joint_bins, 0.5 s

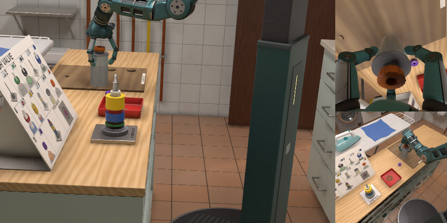R joints -13 24 71 -27 -66 -135, 568 63 103, 0 0 -100, -88 47 0, 64, tips 0 -39 152, 35 20 152, -35 20 152. Torso joints 786. Base. Camera -610 1795 618, 43 -84 -32, -88 -46 4

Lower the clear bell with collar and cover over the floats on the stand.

109 115 188 137 87 103 85 128 128 128 128 128 128 128 128 128 128 128 128 128
